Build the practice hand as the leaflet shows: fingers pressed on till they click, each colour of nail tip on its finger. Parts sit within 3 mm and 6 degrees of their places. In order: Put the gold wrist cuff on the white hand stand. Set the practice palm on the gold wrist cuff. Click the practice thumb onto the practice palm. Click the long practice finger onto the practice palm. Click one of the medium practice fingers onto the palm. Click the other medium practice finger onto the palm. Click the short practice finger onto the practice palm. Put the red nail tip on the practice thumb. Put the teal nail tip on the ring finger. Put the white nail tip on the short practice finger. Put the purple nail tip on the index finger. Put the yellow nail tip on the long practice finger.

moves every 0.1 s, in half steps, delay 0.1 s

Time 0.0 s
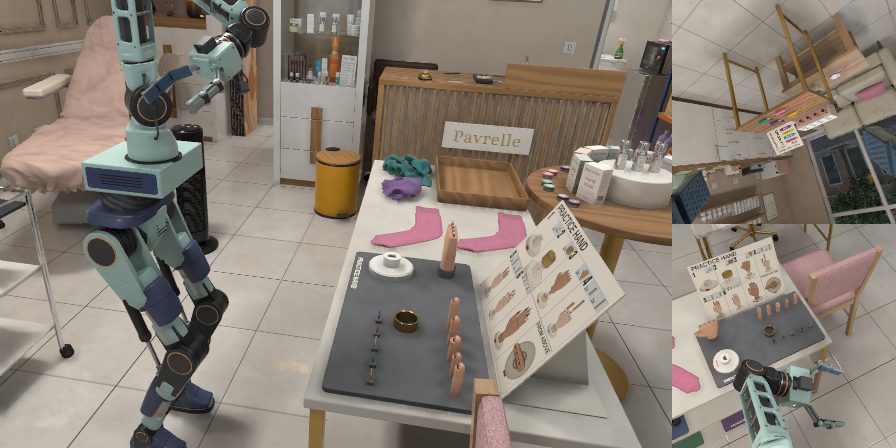C525 R418554507446549432577497437138e380483578

hold
B501499500
B505495500
B509490500
B514485500
B518480500
B522476500
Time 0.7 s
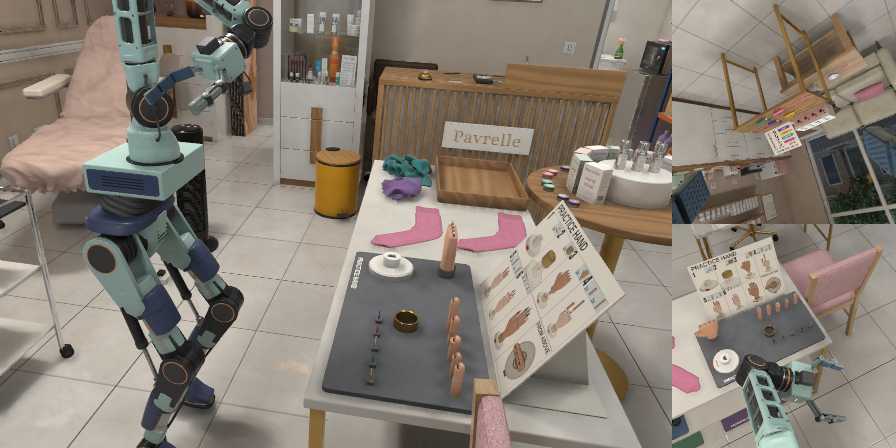C525 R421554502446549431577496437138e383483574

B526473500
B529470500
B531467499
B532465499
B534463500
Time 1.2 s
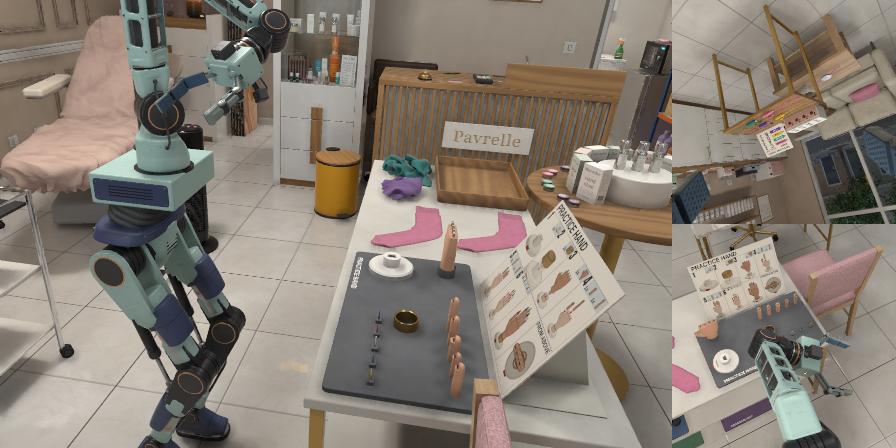C525 R432554485446549431577496437138e394483557

B535463500
B535463500
B533464500
B532465500
B531467500
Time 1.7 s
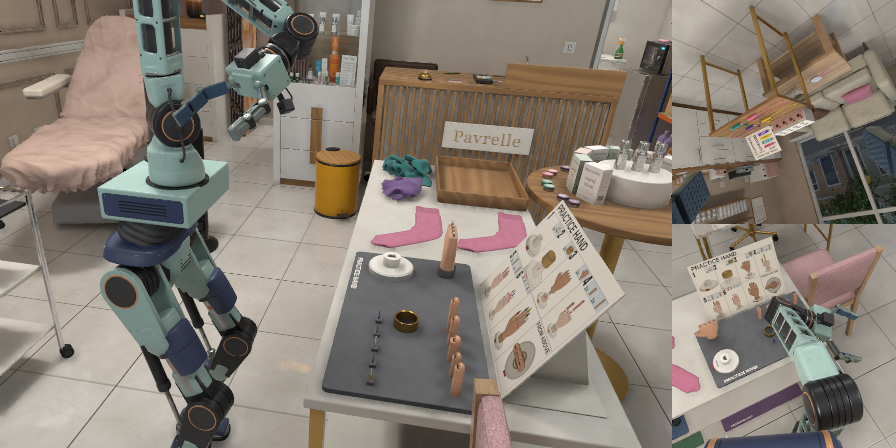C525 R447554462446549432577497437138e409483534

B529469500
B526472499
B522476499
B518481500
B514485500
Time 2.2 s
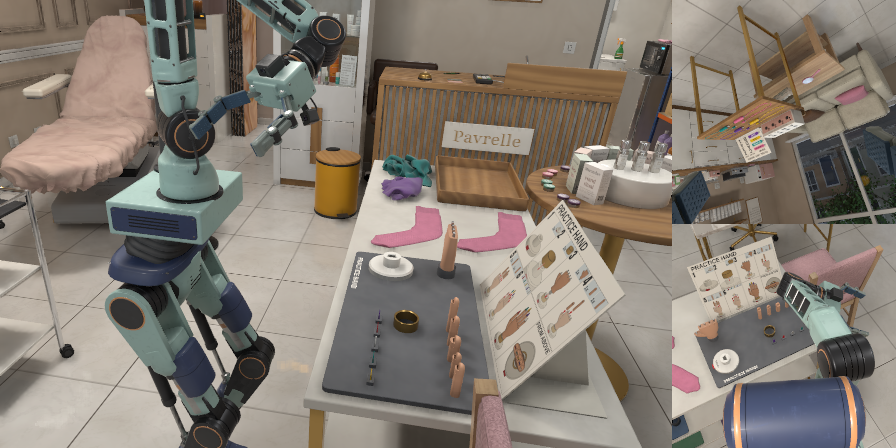C525 R459554443446549432577497436138e421483516

B510490500
B505494500
hold
hold
hold
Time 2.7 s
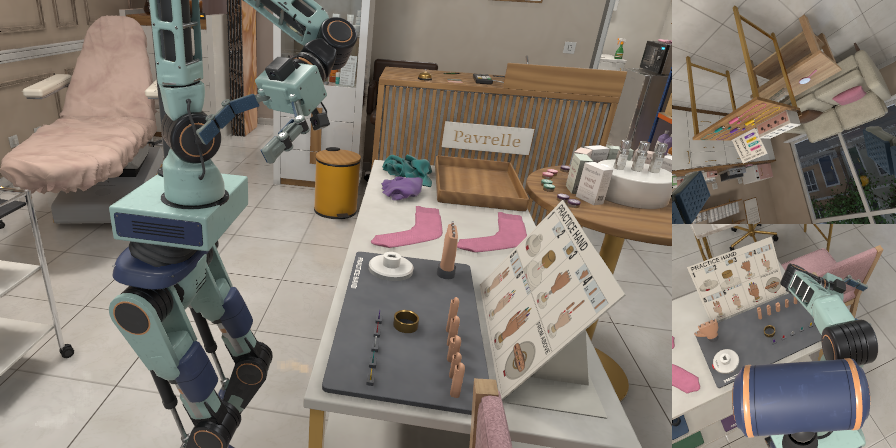C525 R463554438446549432577497436138e425483510

hold
hold
hold
R507502497503496502500
R515506495504488505500
R529512490509478508500
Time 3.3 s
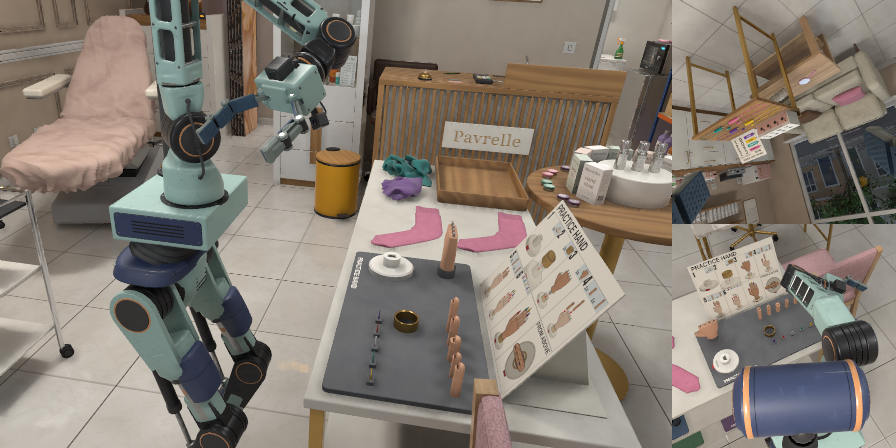C525 R463554438446549432578498437138e425483510

R543516486513468513500
R560518482515456518500
R575522479515444525500
R588524480516432533500
R601526483514424539496
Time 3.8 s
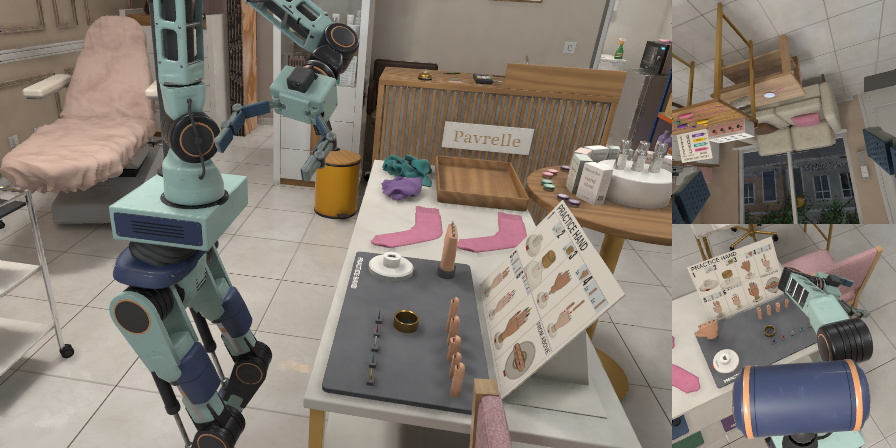C525 R477559434463551422593517467138e428482512

R607524489509422543500
R609522497506420545489
R607520508502420548500
R604520513496420549491
R602524521491422550500
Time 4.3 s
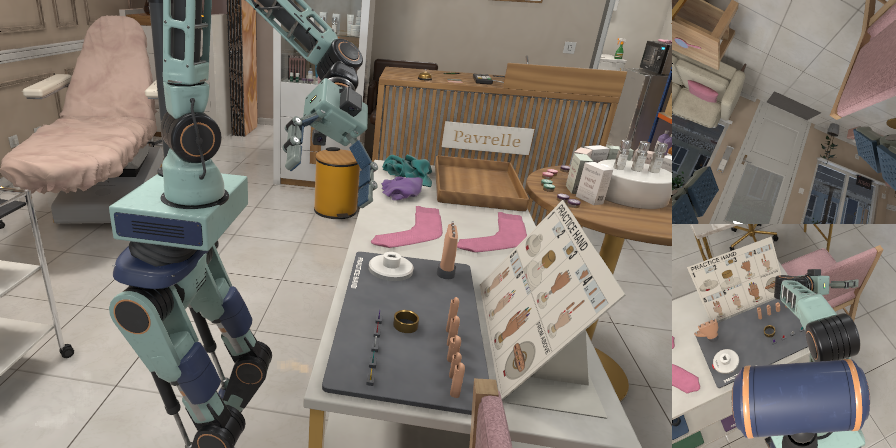C525 R504565432501550414576555533126e433483515

R596526529488424551491
R590530540485422552500
R585532546484422551491
R576536552479424550500
R568540557477424551491
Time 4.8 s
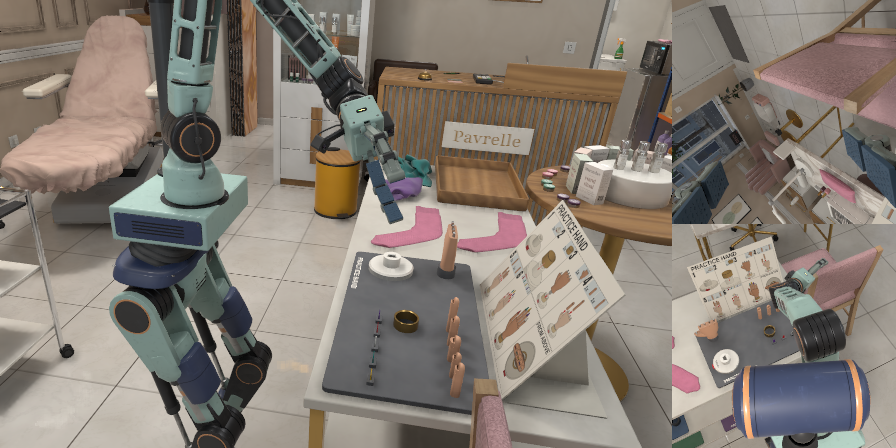C525 R530572440536550421506583555107e439483518

R560546564475426550500e522504518
R552550566473426549491e524506519
R541554571473426549500e522506513
R530558571472426546492
R520560572471426545500
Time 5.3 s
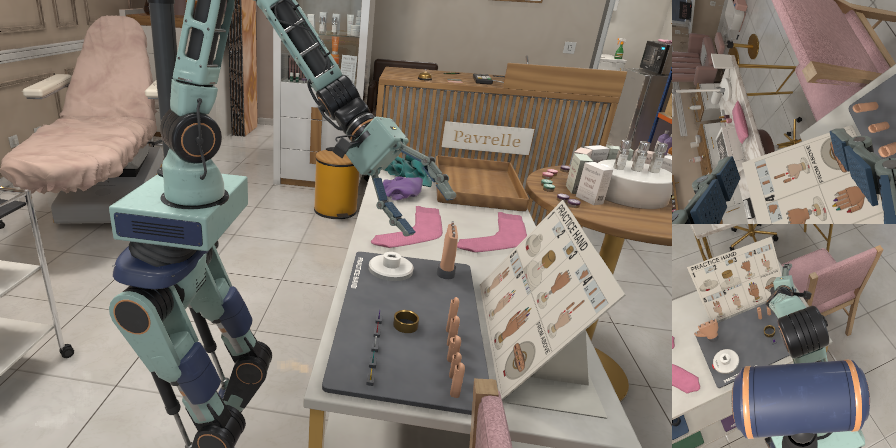C525 R546585457559556442439578513091e446485523

R511564572468426546495
R502564571470426543500
R493564570470424543500
R484562565469426540500
R478560561470428535500
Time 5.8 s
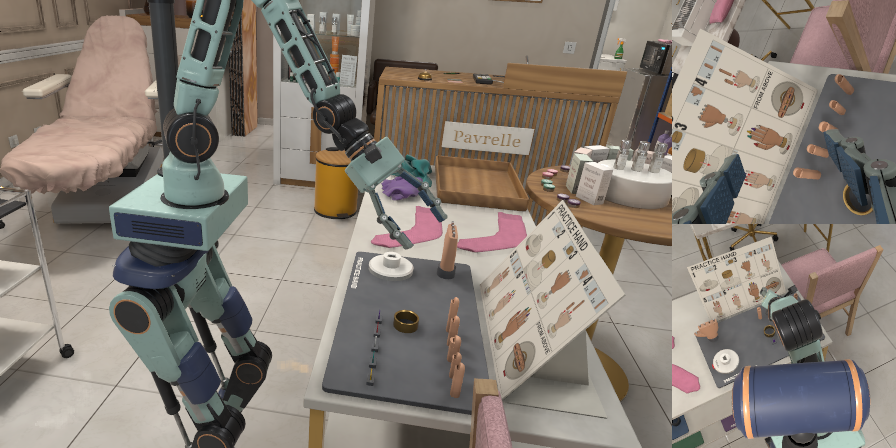C525 R548603477564569467428541444080e452486522

R475554553473434530500
R476544544477442526500
R479536536482452522500
R482528526486464515500
R487518518492476509500
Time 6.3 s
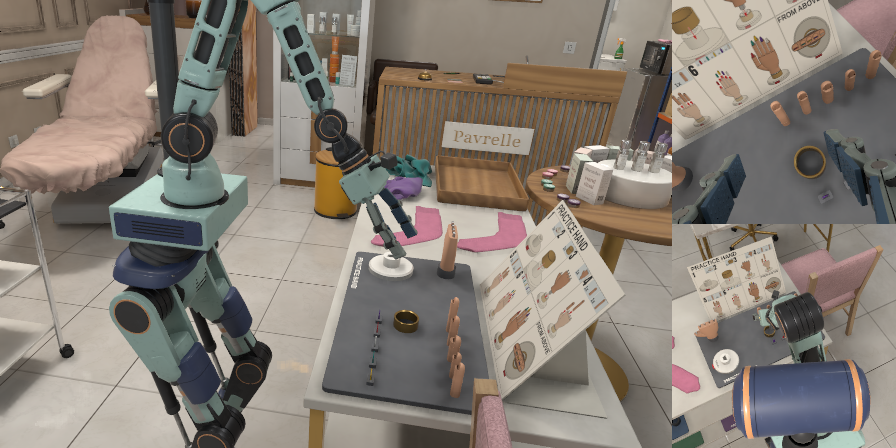C525 R542616490558580484466506406080e456487518

R494510510495486504500
R498504503498492503500
hold
R500498500
hold
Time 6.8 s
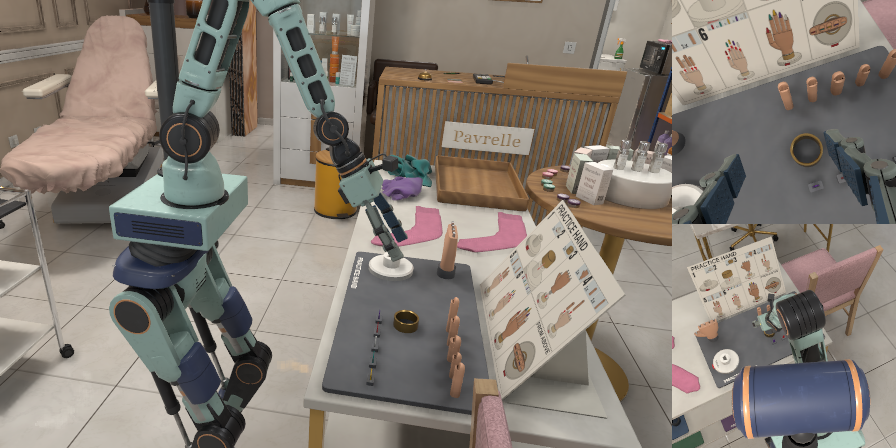C525 R540619492555582488478500402080e456487516

R500504500
R503522495
R506544490
R510574483
R513598478
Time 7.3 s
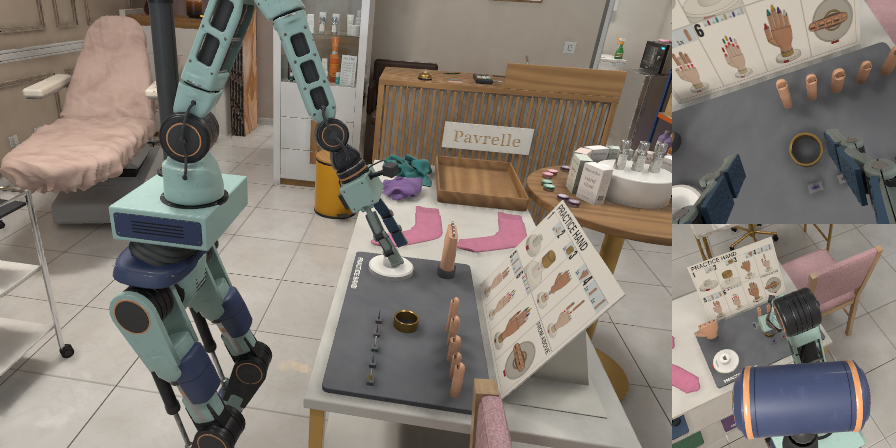C525 R541624492555582488478500402080e462490516

R514612476498502499500e623580504
R516612477e619590503
R518598481e597586497
R522576483e567572493
R521554489e544552493
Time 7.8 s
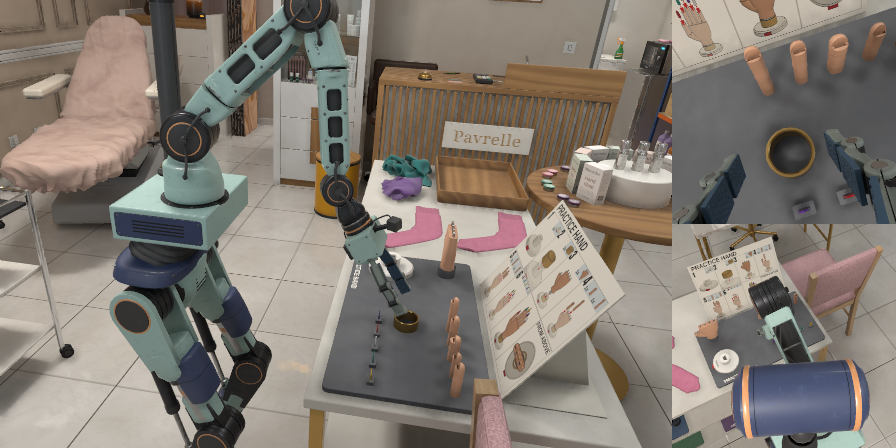C525 R545652486556582487478500402080e491510515

R519534495500500500470e527536497
R513518498
hold
hold
hold
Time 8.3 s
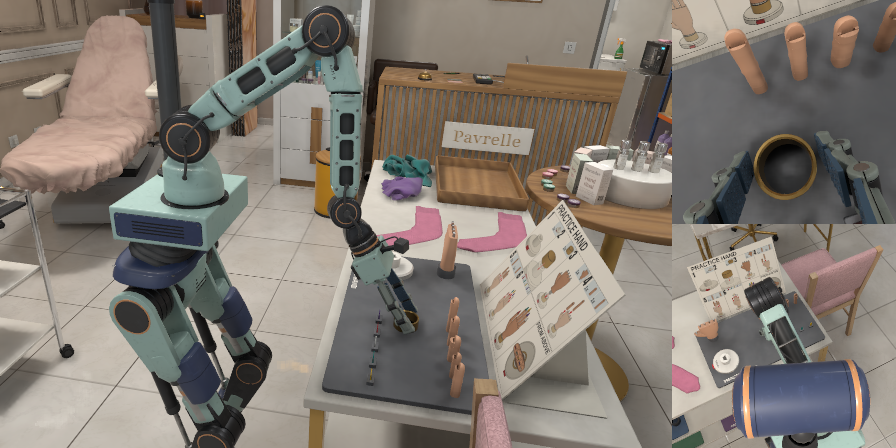C525 R549660484556582487478500402056e498518514

R501500498500500500493
hold
hold
hold
R499478502500498500500
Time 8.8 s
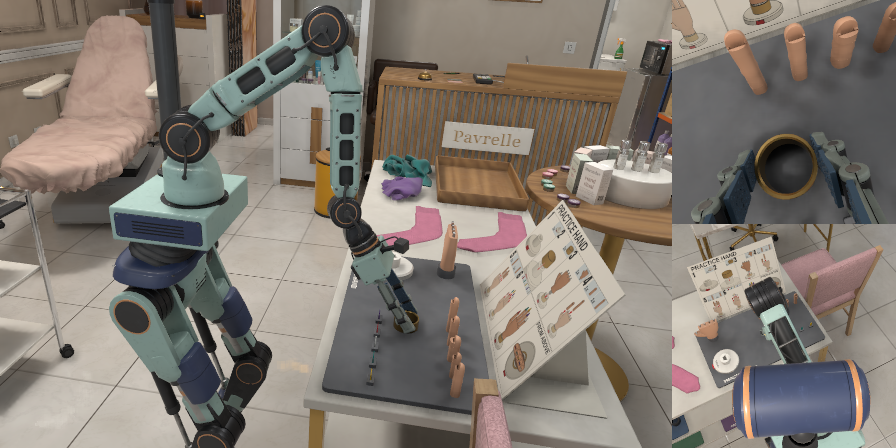C525 R549660484556582487478500402054e498518514

R498456511500496500500
R498442538500490500500
R499444572500484500500
R498458601500478500500
R497478619500476500500
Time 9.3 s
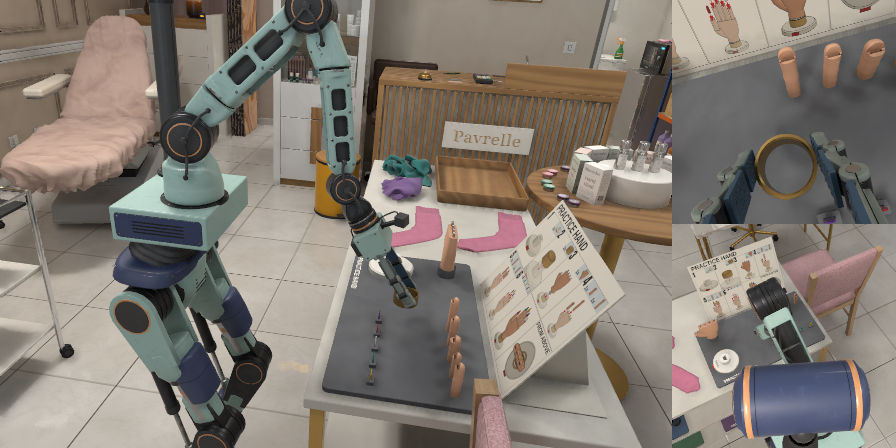C525 R549648495557582492487500401054e490508517

R497486626500474500500
R497488626500472500500
R497486626500472500500
R496488623502474501500
R497492615502478501500e482496550
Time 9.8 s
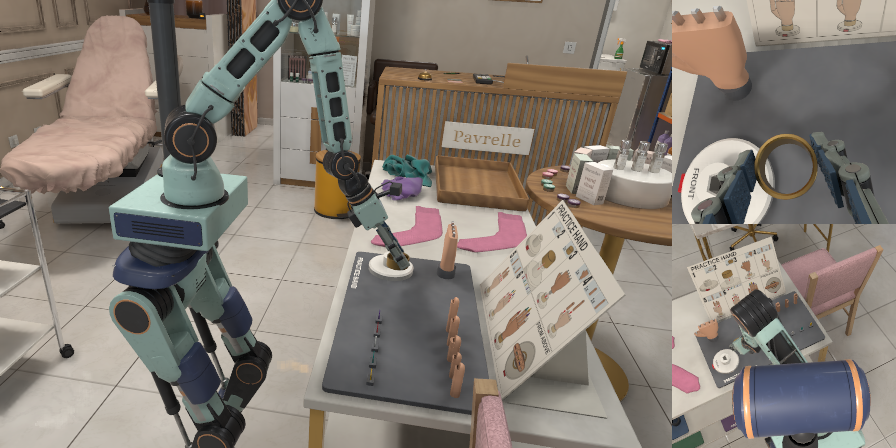C525 R548644529557582506512499401054e483503531

R496498600501482498500e486502550
R498514562501490498500e504514533
R501526522e520522517
R502522501502498501500
hold
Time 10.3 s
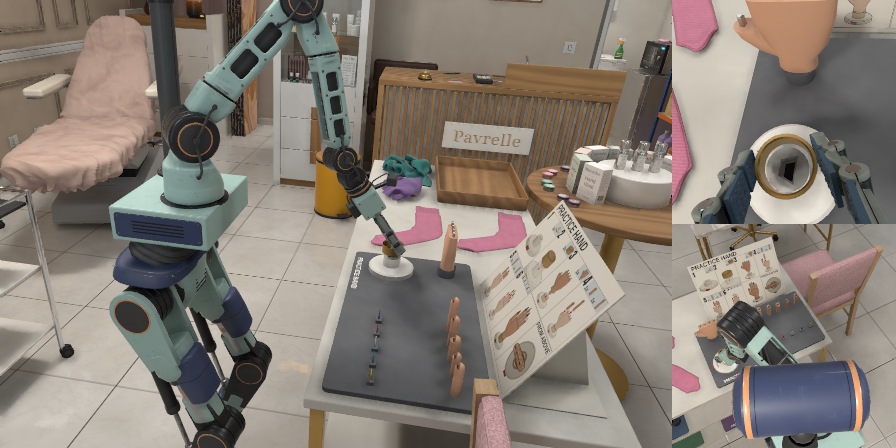C525 R547647547556582513522500402054e481505542

hold
hold
R500500500
R501504503
R501508505
R501510505
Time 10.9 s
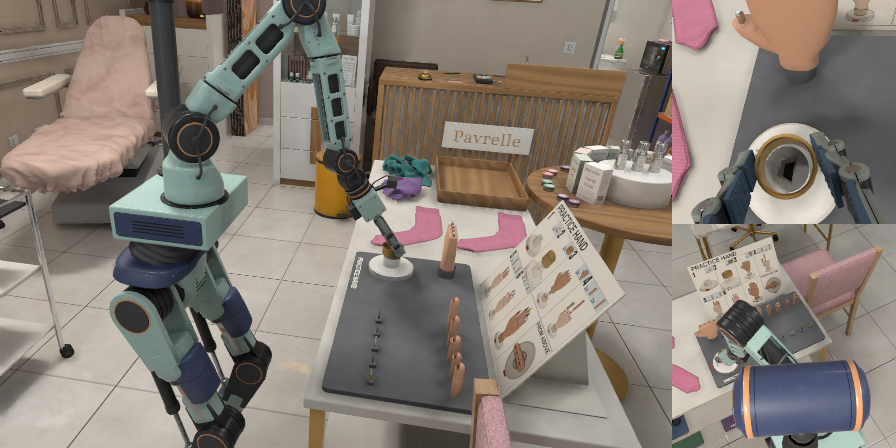C525 R547648547556582513523500403054e483506542

R501510503
R500510500
R500510500
R500510500
R500510500
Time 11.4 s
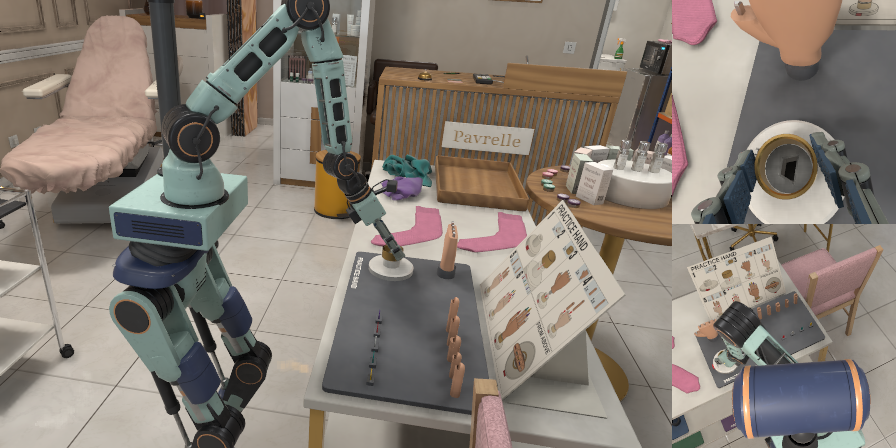C525 R547651548556582513522500403054e485509543

R500510500
R500510500
R500510500
R500510500
R500510500
